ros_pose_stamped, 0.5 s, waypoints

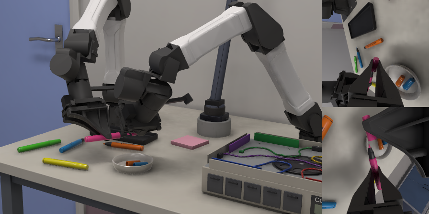R 375 -125 70, 29 47 -84, 44 71 55, 14. L 307 -67 74, -28 -66 -69, 36 60 -72, 13. Camera 1412 605 452, -85 -47 -24, -49 87 1
right_pose: {position: {x: 0.3749, y: -0.1246, z: 0.0695}, orientation: {x: 0.265, y: 0.921, z: 0.276, w: 0.080}}
right_gripper: {position: 0.0137}
left_pose: {position: {x: 0.3065, y: -0.0674, z: 0.0738}, orientation: {x: -0.228, y: -0.892, z: 0.386, w: 0.058}}
left_gripper: {position: 0.0135}

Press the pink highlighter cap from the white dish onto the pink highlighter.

right_pose: {position: {x: 0.3750, y: -0.1246, z: 0.0695}, orientation: {x: 0.266, y: 0.921, z: 0.275, w: 0.079}}
right_gripper: {position: 0.0037}
left_pose: {position: {x: 0.3071, y: -0.0746, z: 0.0690}, orientation: {x: -0.251, y: -0.885, z: 0.386, w: 0.069}}
left_gripper: {position: 0.0035}
